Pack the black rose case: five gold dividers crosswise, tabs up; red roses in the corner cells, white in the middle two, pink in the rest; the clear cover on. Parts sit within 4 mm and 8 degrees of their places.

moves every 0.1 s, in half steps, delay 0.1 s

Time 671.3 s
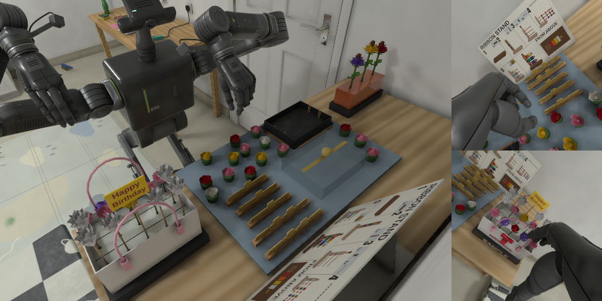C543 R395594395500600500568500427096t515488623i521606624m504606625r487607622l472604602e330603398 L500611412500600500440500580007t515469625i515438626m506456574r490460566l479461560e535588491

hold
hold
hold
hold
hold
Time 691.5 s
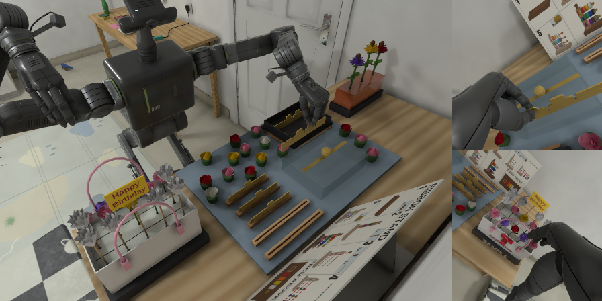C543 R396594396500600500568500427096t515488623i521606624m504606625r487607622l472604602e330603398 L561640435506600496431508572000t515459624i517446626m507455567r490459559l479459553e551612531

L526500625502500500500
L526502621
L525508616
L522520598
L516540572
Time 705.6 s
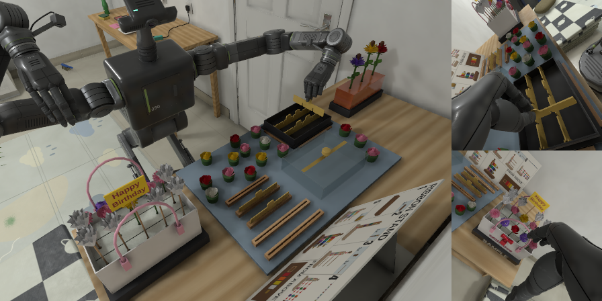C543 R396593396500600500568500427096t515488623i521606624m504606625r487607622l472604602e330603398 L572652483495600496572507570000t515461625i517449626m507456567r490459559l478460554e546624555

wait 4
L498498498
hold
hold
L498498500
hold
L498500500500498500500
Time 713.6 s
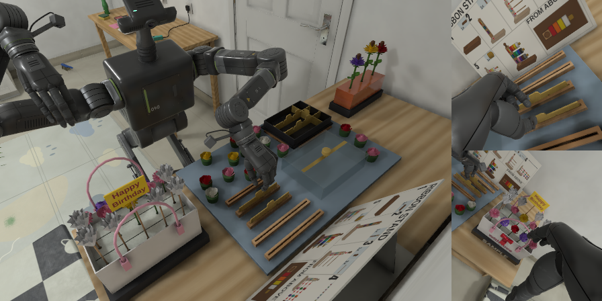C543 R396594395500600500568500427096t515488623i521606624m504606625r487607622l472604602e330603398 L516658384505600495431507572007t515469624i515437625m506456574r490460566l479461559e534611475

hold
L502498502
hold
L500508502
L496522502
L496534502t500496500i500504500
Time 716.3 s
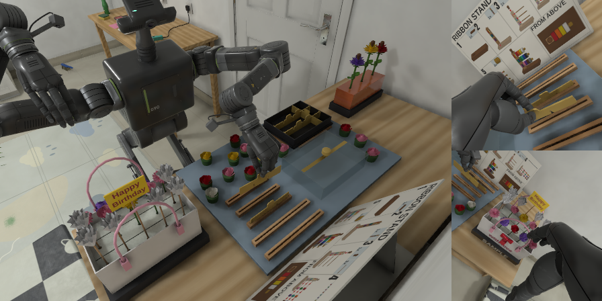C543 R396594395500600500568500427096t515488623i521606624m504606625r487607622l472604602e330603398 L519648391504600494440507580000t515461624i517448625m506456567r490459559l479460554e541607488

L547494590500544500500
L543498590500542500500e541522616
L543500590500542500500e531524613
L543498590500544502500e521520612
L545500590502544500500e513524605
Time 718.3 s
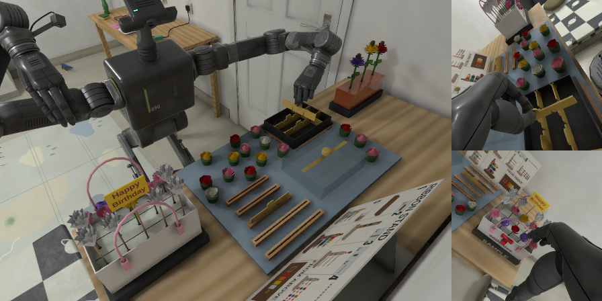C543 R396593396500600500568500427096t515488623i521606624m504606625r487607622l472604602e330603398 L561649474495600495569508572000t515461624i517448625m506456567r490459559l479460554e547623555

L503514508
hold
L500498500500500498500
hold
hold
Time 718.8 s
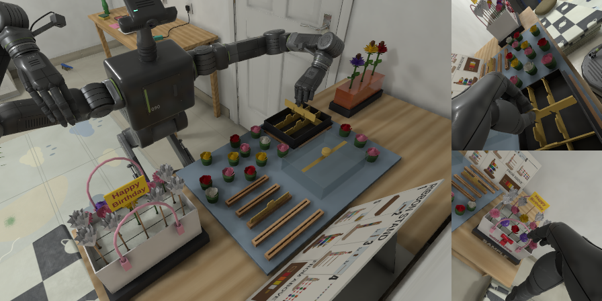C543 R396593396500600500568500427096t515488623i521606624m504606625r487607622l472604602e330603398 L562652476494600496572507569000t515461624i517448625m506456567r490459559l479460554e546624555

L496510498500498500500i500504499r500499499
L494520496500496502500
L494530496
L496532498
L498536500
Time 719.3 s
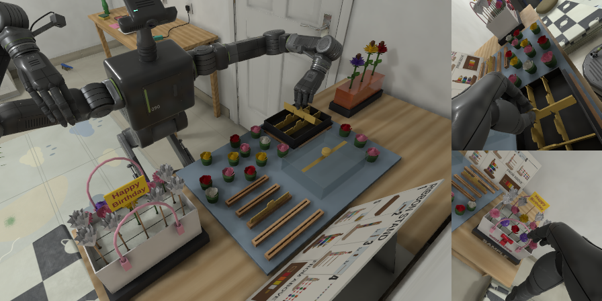C543 R396593396500600500568500427096t515488623i521606624m504606625r487607622l472604602e330603398 L561656475494600495571508570000t515461624i516447626m506456567r490459559l479460554e546625556

L500536500498500500500
L498532500
L498528500
L498516502
L500506502
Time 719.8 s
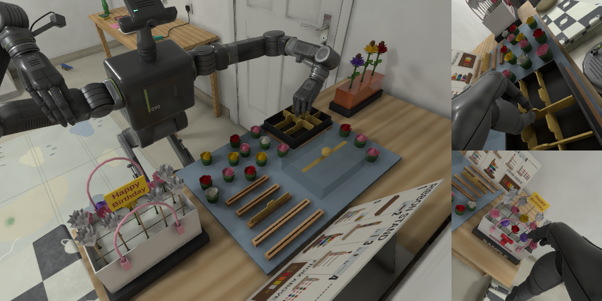C543 R396593396500600500568500427096t515488623i521606624m504606625r487607622l472604602e330603398 L561664475494600495571508570000t515461624i516447626m506456567r490458559l479460554e546626557

hold
hold
hold
hold
L498498498
hold
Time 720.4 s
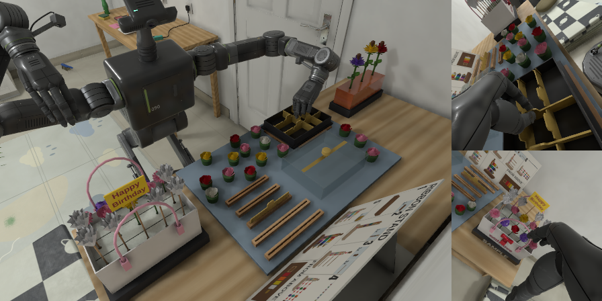C543 R396593396500600500568500427096t515488623i521606624m504606625r487607622l472604602e330603398 L561665475494600495571508570000t515461624i516447626m506456567r490458559l479460554e546626558

L498500498
hold
hold
hold
Lt500497499i500503499
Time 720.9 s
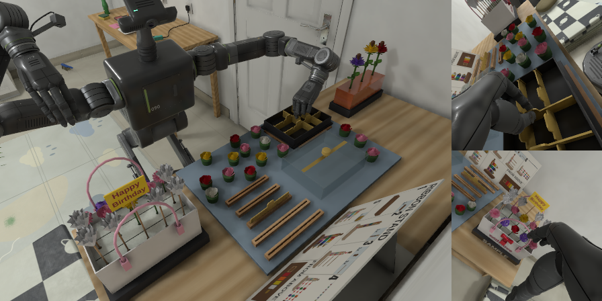C543 R396593396500600500568500427096t515488623i521606624m504606625r487607622l472604602e330603398 L561665475494600495571508570000t515462624i516447626m506456567r490458559l479460554e546626557

Lt501500500i500501500
Lt500501500i500499500
Lt500502500i500498500
Lt500503500i500497500
Lt500503500
Lt500506500i499492500m500500502r500500502l500500502
Lt500504500
Lm500500502
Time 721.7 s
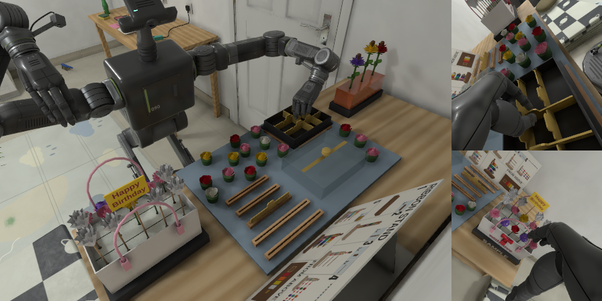C543 R396593396500600500568500427096t515488623i521606624m504606625r487607622l472604602e330603398 L561665475494600495571508570001t515466624i516443626m506456567r490459559l479460554e546626557

Lm500500502r500500502l500500502
Lm500500502
Lm500500502r500500502
Lm500500502r500500502l500500502
Lm500500502r500500502
Lm500500502r500500502
L500494500m500500502l501501501
L500480500m500500502r500501501
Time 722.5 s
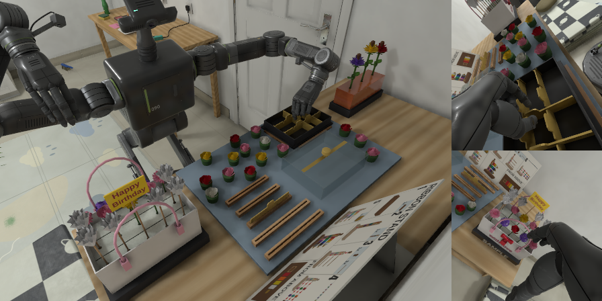C543 R396593396500600500568500427096t515488623i521606624m504606625r487607622l472604602e330603398 L561665475494600495571508570006t515469624i516437626m506456573r490459565l478460559e546626557

L498466500r500501501
L496458496
L495458490500496500500
L486466469500486500500
L478476444500476500500
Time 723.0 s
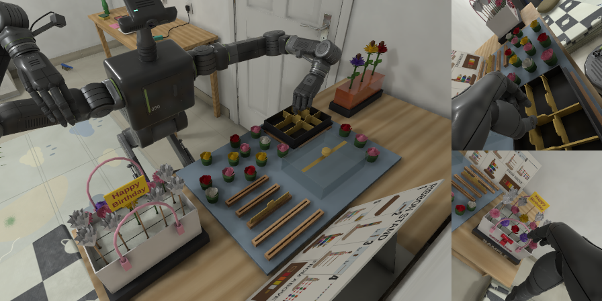C543 R396593396500600500568500427096t515488623i521606624m504606625r487607622l472604602e330603398 L560656472494600494568508573006t515469624i516437626m506456574r490460566l479461559e546625556

L468488423500466500500
L463494409500460500500
L462498405500458498500e511490469
L462498403500456498500
L462496403500456500500
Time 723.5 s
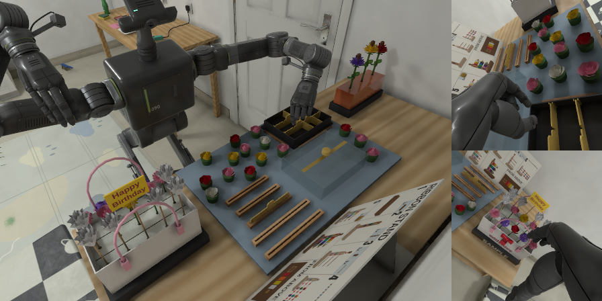C543 R396593396500600500568500427096t515488623i521606624m504606625r487607622l472604602e330603398 L553655453496600494544507589006t515469624i516437626m506456574r490460566l479461559e548624550

L462498403498456500500
L462498403498456500500
L462498405498456500500
L462500405500456500500e508478420
L462498405500458498500e503472410
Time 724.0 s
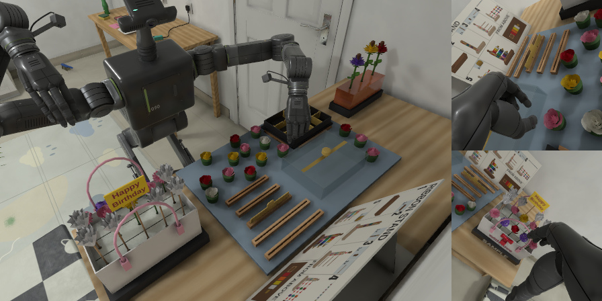C543 R396594396500600500568500427096t515488623i521606624m504606625r487607622l472604602e330603398 L544655429498600493509507599006t515469624i516437626m506456574r490460566l479461559e552622535

L462498403500456498500e498472402
L462496403498456500500e490474395
L464498405498456500500
L463498407500456500500
L463498407500456500500
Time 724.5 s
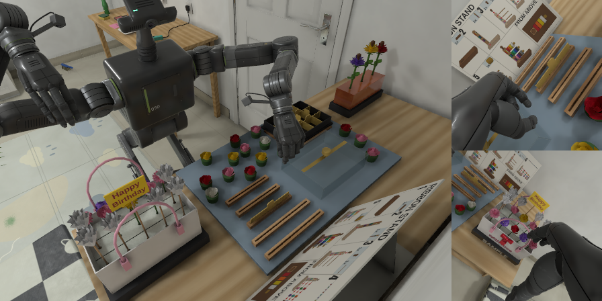C543 R396594395500600500568500427096t515488623i521606624m504606625r487607622l472604602e330603398 L534655403502600494470507595006t515469624i516437626m506456574r490460566l479461559e549614505

L462498405498456500500
L463498407498458498500
L465500411500460498500e435484386
L468502421500464500500
L475506436498470500500
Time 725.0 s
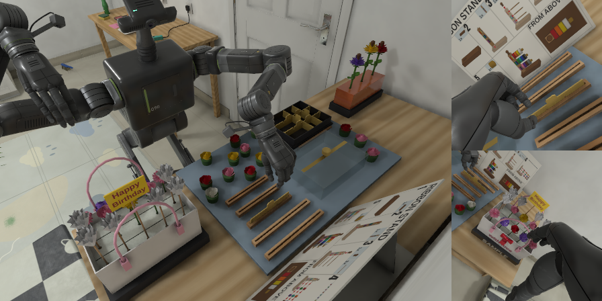C543 R396594395500600500568500427096t515488623i521606624m504606625r487607622l472604602e330603398 L526655382504600495441506581006t515469624i516437626m506456574r490460566l479461559e539612482

L483514459498480500500
L492518477498488498500
L498512494
L500504500500498500500
hold
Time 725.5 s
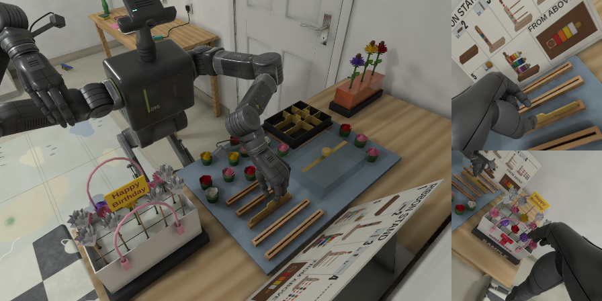C543 R396594395500600500568500427096t515488623i521606624m504606625r487607622l472604602e330603398 L523658373505600495431507572006t515469624i516437626m506456574r490460566l479461559e530613470

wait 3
L500498504
hold
L502496504
L502496504
hold
hold
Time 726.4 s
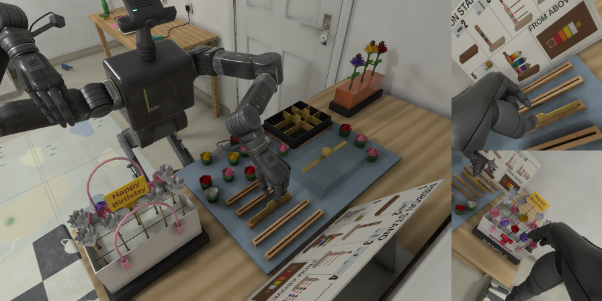C543 R396594395500600500568500427096t515488623i521606624m504606625r487607622l472604602e330603398 L523658374505600495431507572006t515469624i516437626m506456574r490460566l479461559e530613470

hold
L502514504
L502530504t500498501i500504500
L502538504t500496501i501506500
L500530504498500500500t500495500i501507500
L500518504t500494500i501507500
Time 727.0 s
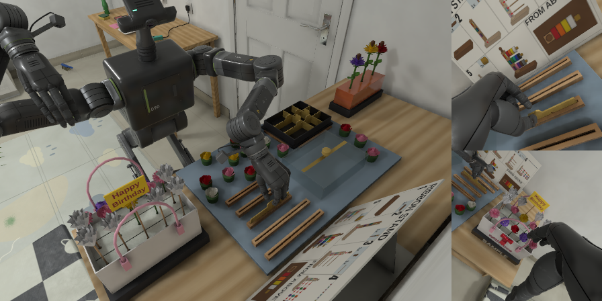C543 R396594395500600500568500427096t515488623i521606624m504606625r487607622l472604602e330603398 L523665374505600495431507572001t515465625i516443626m506456574r490460566l479461559e530616470

Lt500494499i501506499
Lt500495500i500505499
hold
Lt501495498i501507498m500500499r500500499l500500499
Lt500494497i501508497m500500497r500500497l500500497
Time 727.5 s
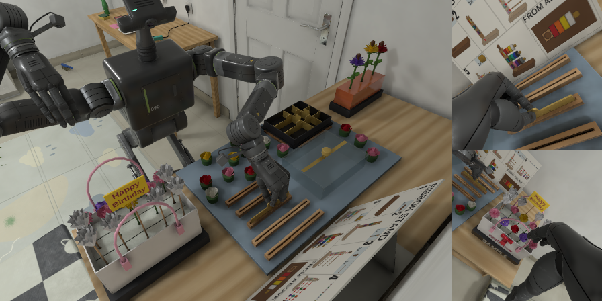C543 R396594395500600500568500427096t515488623i521606624m504606625r487607622l472604602e330603398 L523665374505600494431507572000t515461625i516447626m506456574r490460566l479461559e531617470

Lt501493497i502509497
Lm500500497r500500497
Li501507498m500500497r500500497l501499498
Lm500500497l501499498
hold
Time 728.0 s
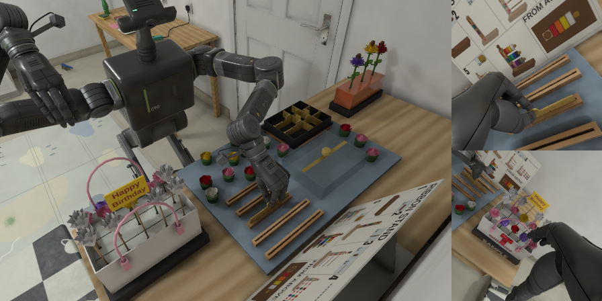C543 R396594395500600500568500427096t515488623i521606624m504606625r487607622l472604602e330603398 L523666374505600495431507572000t515461624i517448626m506456569r490460561l479460555e531617470

L500488504m500500497r500499498l500500498
L500472502e496480500
L502448504
L503424508500504500500
L506420527500512500500
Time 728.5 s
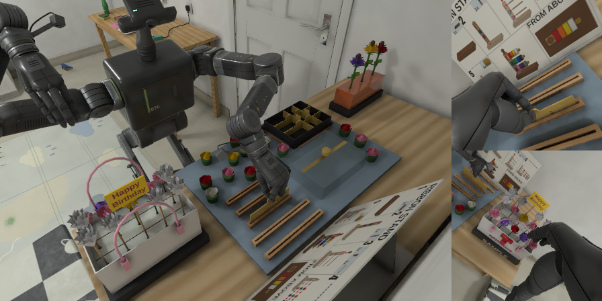C543 R396594395500600500568500427096t515488623i521606624m504606625r487607622l472604602e330603398 L523659374505600494431507572000t515462624i517449626m506456566r490459559l479460553e530613470

L514434549500522500500
L522456570500530500500
L527474584500538502500e560496595
L527488590500542502500
L527496592500544500500
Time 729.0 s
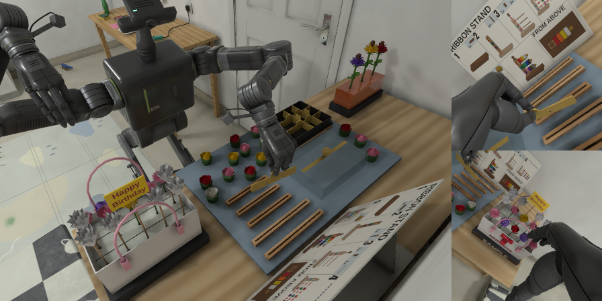C543 R396594396500600500568500427096t515488623i521606624m504606625r487607622l472604602e330603398 L528647390503600493453507588000t515462624i517449626m506456566r490459559l479460553e543609490

L527498592500544500500
L529500593502544500500
L529498593502542502500
L529498591500542502500e518520596
L527498590500544502500e512520595
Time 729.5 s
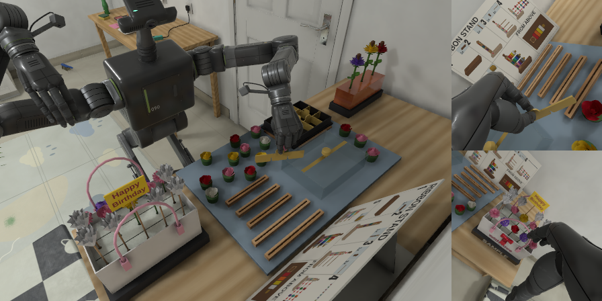C543 R396594396500600500568500427096t515488623i521606624m504606625r487607622l472604602e330603398 L534647410501600493484507598000t515462624i517449626m506456566r490459559l479460553e550614510

L527498590500544500500e507522591
L527498590500544500500e501520580
L529498591500542500500
L527498590502544500500
L527498590502544500500
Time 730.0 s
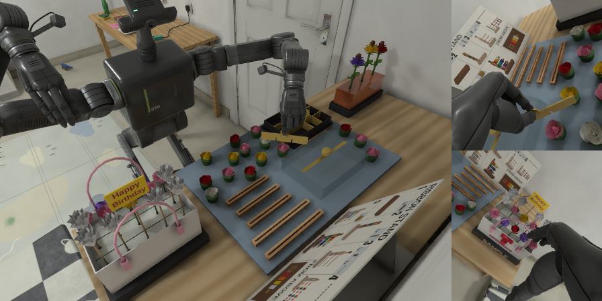C543 R396594396500600500568500427096t515488623i521606624m504606625r487607622l472604602e330603398 L542647435498600493524508597000t515462624i517449626m506456566r490459559l479460553e551620536

L527498590502544500500
L529500591500542500500
L527500588500542500500
L527500588500542500500
L524504580502540500500
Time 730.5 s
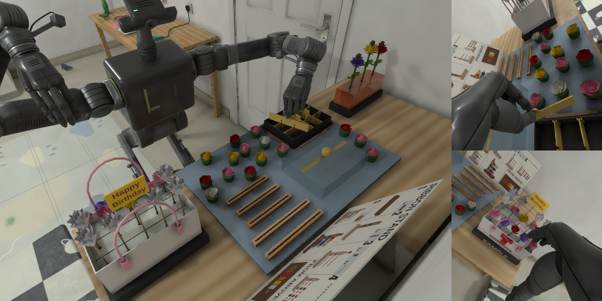C543 R396593396500600500568500427096t515488623i521606624m504606625r487607622l472604602e330603398 L548647454496600493554508584000t515462624i517449626m506456566r490459559l479460553e549623547

L521510568502534500500
L516516549502526500500
L510520531502516500500
L503518516
L500510506
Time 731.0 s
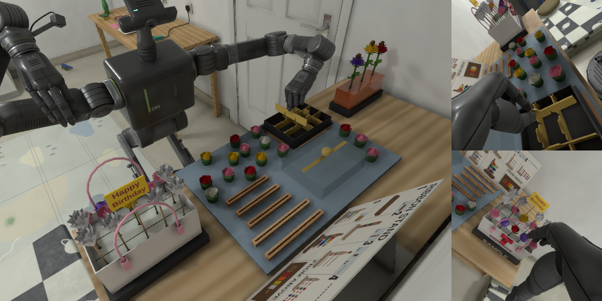C543 R396593396500600500568500427096t515488623i521606624m504606625r487607622l472604602e330603398 L552651468494600495571508570000t515462624i517449626m506456566r490459559l479460553e547625553

L500502502500502498500
L500498500
L498498500500500500500
hold
L496506496498498502500
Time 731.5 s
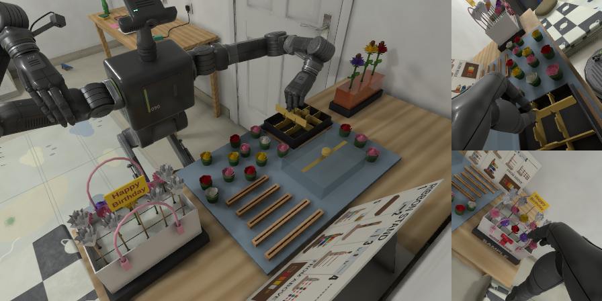C543 R396593396500600500568500427096t515488623i521606624m504606625r487607622l472604602e330603398 L552652468494600495572507569000t515462624i517449626m506456566r490459559l479460553e547625553

L495514494498498502500
L494522496
L496524498500498500500
L498526500
L500528500
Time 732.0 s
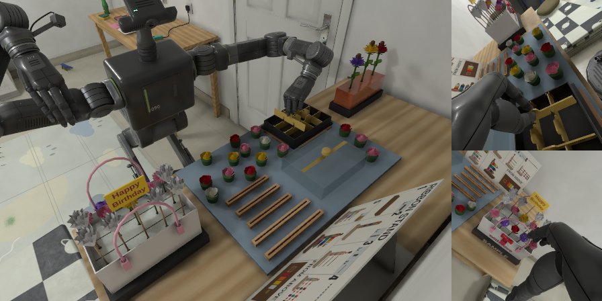C543 R396593396500600500568500427096t515488623i521606624m504606625r487607622l472604602e330603398 L551656467494600495571508570000t515462624i517449626m506456566r490459559l479460553e547626554

L500530500
L500530500
L498526500
L498522502e498498506
Le498496506
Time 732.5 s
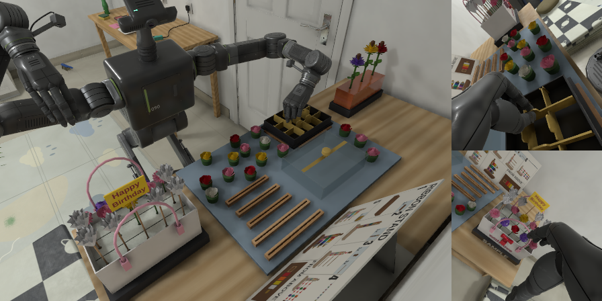C543 R396593396500600500568500427096t515488623i521606624m504606625r487607622l472604602e330603398 L551664467493600495571508570000t515462624i517449626m506456566r490459559l479460553e547627555

L500502500
hold
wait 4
L498498500
hold
hold
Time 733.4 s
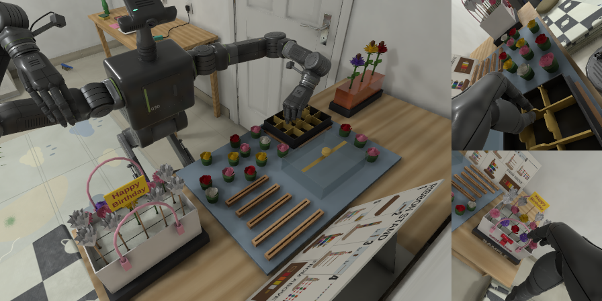C543 R396593396500600500568500427096t515488623i521606624m504606625r487607622l472604602e330603398 L551664467494600495571508570000t515462624i517449626m506456566r490459559l479460553e547627555

hold
hold
Lt500496499i501503499
Lt500499500i500499500
Lt500501500
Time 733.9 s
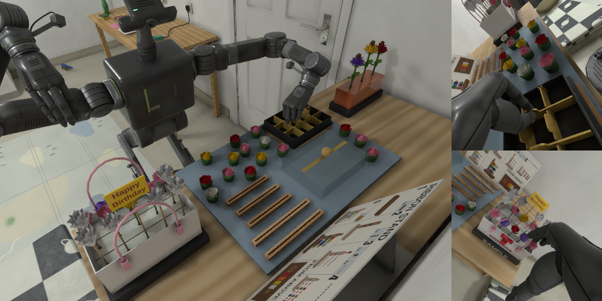C543 R396593396500600500568500427096t515488623i521606624m504606625r487607622l472604602e330603398 L551664467494600495571508570000t515463625i517449626m506456566r490459559l479460553e547627555

Lt500501499i499498500
Lt500501499i499496500
Lt500502500i499495501
Lt501507500i498482501m500500503r500500502l500500502
Lt500508500i497480500m500500505r500502503l500500503
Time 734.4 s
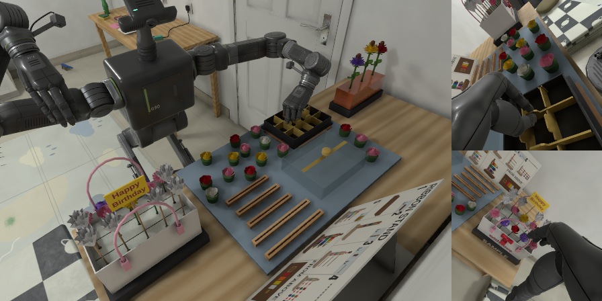C543 R396593396500600500568500427096t515488623i521606624m504606625r487607622l472604602e330603398 L551664467494600495571508570001t515467625i516445627m506456567r490459559l479460554e547627555

Lt500504500i499491499m500500506r500502503l500500503
Lt500499500i500500499m500500502r500501503l500500503
Lt500497500i501504500m500500502
Li500503500m500500502r500500502l500500502
Li500502500r500500502
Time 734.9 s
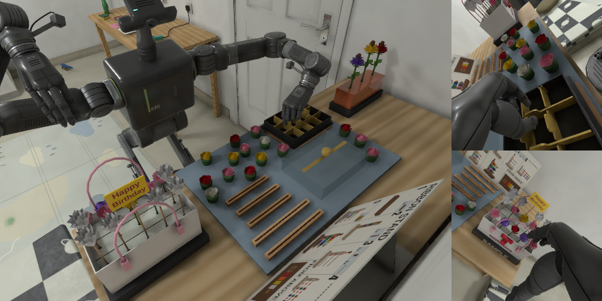C543 R396593396500600500568500427096t515488623i521606624m504606625r487607622l472604602e330603398 L551664467494600495571508570007t515469624i515437626m507456573r490461564l478460558e547627555

hold
Lm500500501r500499502l501501501
L500496500
L500484500
L498470500
L500460500
L502458498500496500500
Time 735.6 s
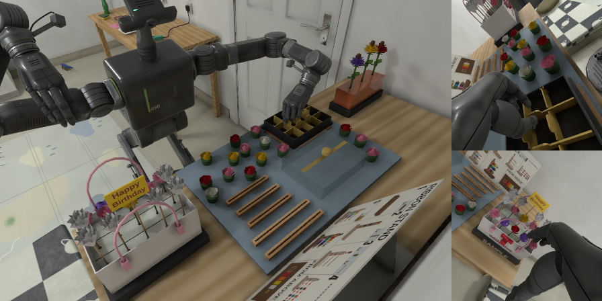C543 R396593396500600500568500427096t515488623i521606624m504606625r487607622l472604602e330603398 L551661467494600495571508570007t515469624i515438626m507456574r490460566l479461559e547626554

L512468499500490500500
L520480498500482500500t500502500i500498500
L532486497502472500500t500508500i500492500
L541490495502464500500t500513500i500487500
L545492496502460500500t500513500i500487500
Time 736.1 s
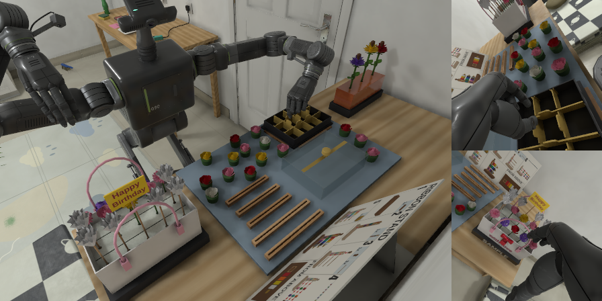C543 R396593396500600500568500427096t515488623i521606624m504606625r487607622l472604602e330603398 L556655466494600495560508580014t515474625i515433626m507456574r490460566l479461559e547625555

L547496494502458498500
L547496494502458498500
L547498494502460498500
L545498496502460500500
L545498496502460500500
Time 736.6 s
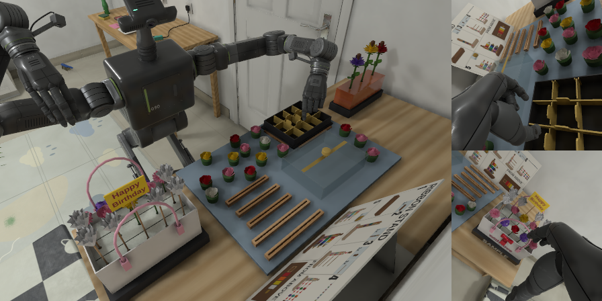C543 R396593396500600500568500427096t515488623i521606624m504606625r487607622l472604602e330603398 L568655464496600495529506596030t515484625i515422626m507456574r490460566l479461559e546625556

L546498496502458500500
L547498494502460498500
L545498494502460498500e502492496
L545498494502460498500e502490494
L547498494502458498500
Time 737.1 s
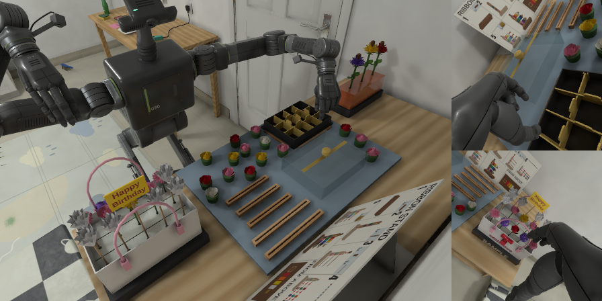C543 R396594396500600500568500427096t515488623i521606624m504606625r487607622l472604602e330603398 L579655463498600496495504600030t515484625i515422626m507456574r490460566l479461559e546624556

L547498494502458498500
L545498494502460500500
L545498494502460500500
L545498494502460498500
L547498494502458498500
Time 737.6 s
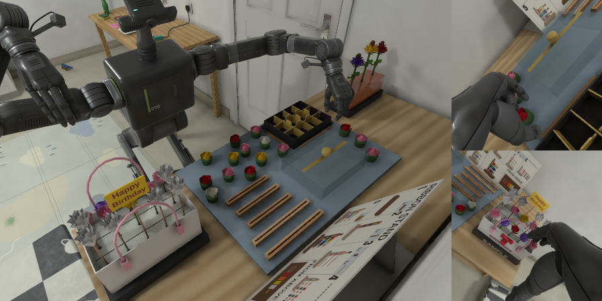C543 R396593396500600500568500427096t515488623i521606624m504606625r487607622l472604602e330603398 L591655461499600497461502592030t515484625i515422626m507456574r490460566l479461559e548623552

L545500494502460498500
L543502495504462500500
L537502495502468500500
L530504496502474498500
L520506498502480498500
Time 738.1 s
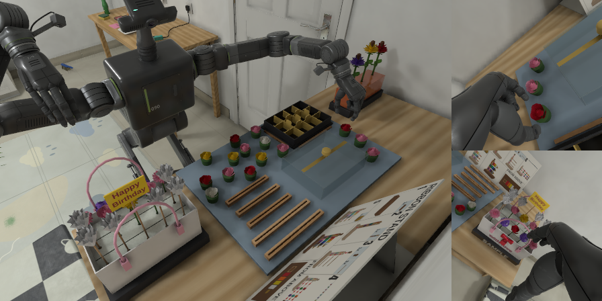C543 R396593396500600500568500427096t515488623i521606624m504606625r487607622l472604602e330603398 L601655460499600499436500577030t515484625i515422626m507456574r490460566l479461559e549623547

L512508499502488498500
L504506500500494500500
hold
L498498502
hold
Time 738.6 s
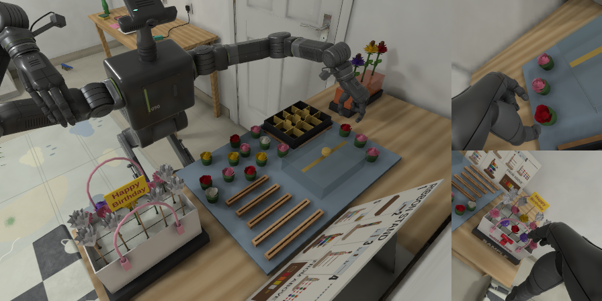C543 R396593396500600500568500427096t515488623i521606624m504606625r487607622l472604602e330603398 L604657460500600500428500570030t515484625i515422626m507456574r490460566l479461559e550623545

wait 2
L496506498
L492518495
L492532495
L494538496t500496500i500503500
L498534498t500494500i500505500e500502502
